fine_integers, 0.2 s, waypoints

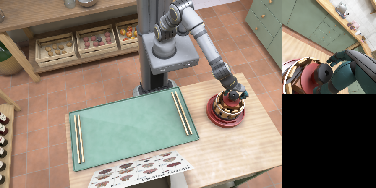R 497 221 179, 0 0 -100, 44 90 0, 64, tips 13 1 105, 20 78 106, 5 78 105. Base. Camera 942 -300 1128, -51 8 -85, 23 97 -5
49741,22085,17886,-7008,-30606,-23,6422,1303,102,10468,2002,7756,10551,522,7813,10519,0,0,0

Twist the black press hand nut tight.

49667,22129,17651,-6999,-30629,-23,6504,1317,14,10461,2001,7769,10550,524,7815,10519,2,6,0
